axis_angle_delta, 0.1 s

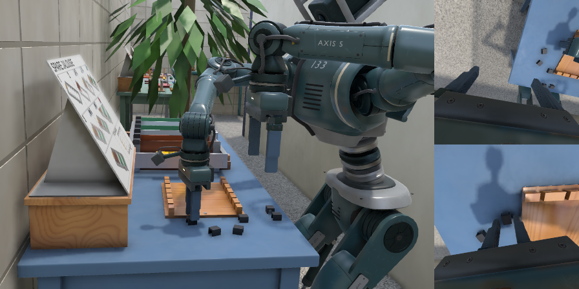R 435 146 29, 0 0 -100, 18 -98 0, 28. L 338 362 224, 0 1 -100, 0 -100 -1, 110. Base. Camera 550 1095 417, -17 -96 -22, -99 16 5

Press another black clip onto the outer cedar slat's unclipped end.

right position: 0.0 0.0 -1.6; rotation: 0.18 -0.75 -0.63 0.1; gripper: 0.0
left position: 0.0 0.0 0.0
